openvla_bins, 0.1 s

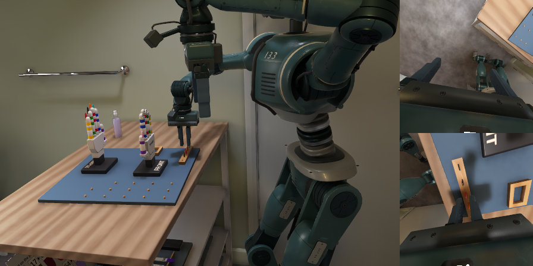R -56 37 1428, 6 95 32, -98 0 18, 16. L 3 -59 741, 7 95 32, -9 -31 95, 110. Base. Camera 552, -7 -95 -32

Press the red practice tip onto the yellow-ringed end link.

129 132 129 128 129 128 37 128 128 128 128 128 128 255 128 128 128
